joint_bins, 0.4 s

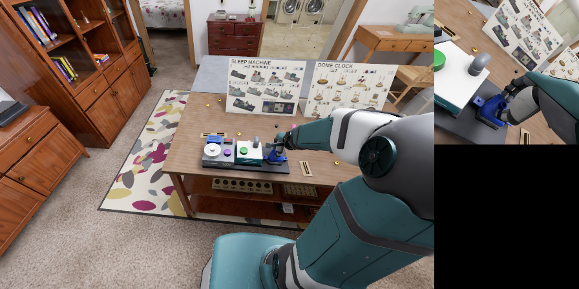R joints 6 5 134 6 -1, 497 -30 72, -2 -1 -100, 100 -9 -2, 29, tips 15 25 124, 24 72 125, 5 67 125. Torso joints 485. Base. Head 7 50. Camera 17 182 653, 64 8 -76, 12 -99 0

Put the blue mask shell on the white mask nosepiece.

128 126 127 131 128 71 128 128 128 128 123 128 127 129 128 128 128 128 128 128 128
